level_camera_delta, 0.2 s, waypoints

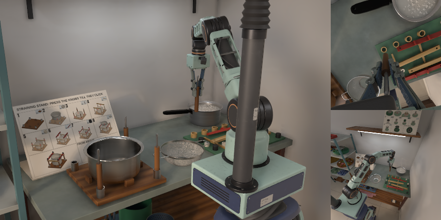R 156 457 1646, 0 100 1, 89 0 45, 18. Base. Camera 1551, 0 32 95, 100 -1 0

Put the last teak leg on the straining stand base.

R420471439499501500482 B500501500
